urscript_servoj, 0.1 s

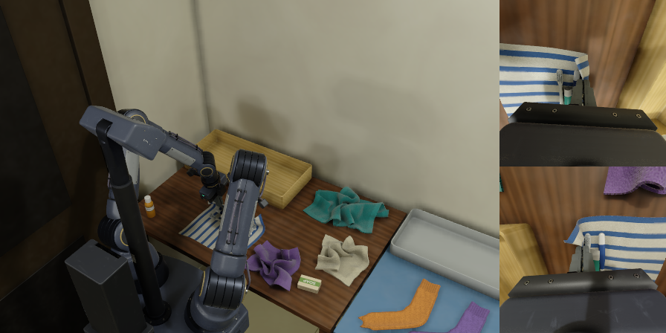R joints -32 46 -4 100 -34 38 -35, 471 -3 51, 20 0 -98, -98 0 -20, 2. L joints -6 35 6 110 -46 35 -43, 475 146 49, 21 0 -98, 98 0 21, 2. Torso joints 493. Base. Camera -607 -828 1376, 62 47 -63, 57 -82 -5
servoj([-0.5562, 0.8036, -0.0679, 1.7528, -0.6009, 0.6592, -0.6052]) # right
rq_move(251) # right
servoj([-0.1006, 0.6093, 0.1020, 1.9205, -0.8112, 0.6151, -0.7541]) # left
rq_move(251) # left
set_torso([0.493])
set_base([0.000, 0.000, 0.0000])

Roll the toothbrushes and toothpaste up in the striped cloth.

servoj([-0.6168, 0.7904, -0.1186, 1.8216, -0.6489, 0.5885, -0.5250]) # right
servoj([-0.1474, 0.5835, 0.0476, 1.9969, -0.8909, 0.5378, -0.6584]) # left
rq_move(255) # left
set_base([0.000, 0.000, 0.0001])
